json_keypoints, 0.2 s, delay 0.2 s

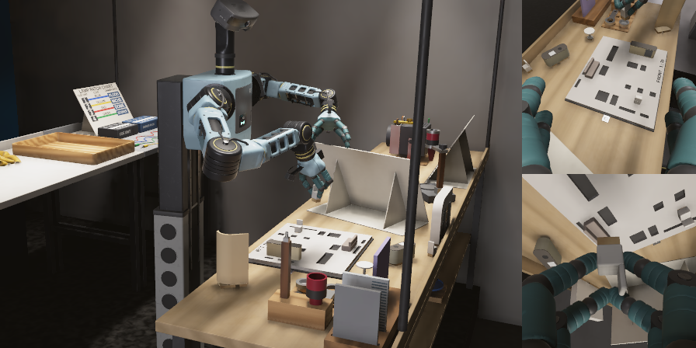R 390 -107 191, 27 42 -87, -77 64 7, 16, tips 18 -15 130, 19 17 130, -19 5 126, -19 -5 126. L 364 243 274, 16 -83 -53, -98 -19 0, 112, tips 19 66 131, 19 -66 131, -19 -66 131, -19 66 131. Base. Camera 680 -2048 743, -23 94 -25, 97 24 2
{"right": {"points": [358.1, -157.1, 294.9, 403.9, -118.5, 189.4, 376.4, -95.6, 191.9], "thumb": [18.1, -14.9, 129.5], "index": [18.6, 17.2, 130.3], "middle": [-18.6, 4.9, 126.2], "ring": [-18.6, -4.8, 125.8]}, "left": {"points": [345.3, 342.7, 337.4, 299.5, 230.4, 274.0, 428.9, 254.9, 274.0], "thumb": [18.6, 66.1, 131.0], "index": [18.6, -66.1, 131.0], "middle": [-18.6, -66.1, 131.0], "ring": [-18.6, 66.1, 131.0]}, "base": [0.0, 0.0, 0.000]}

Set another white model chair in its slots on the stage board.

{"right": {"points": [298.7, -62.8, 245.9, 321.6, -11.1, 139.6, 302.4, -2.8, 141.6], "thumb": [18.3, 11.3, 116.0], "index": [18.6, -22.7, 102.4], "middle": [-18.6, -20.6, 108.1], "ring": [-18.6, 20.4, 108.3]}, "left": {"points": [345.2, 342.9, 337.3, 299.4, 230.6, 273.9, 428.8, 255.0, 274.0]}}
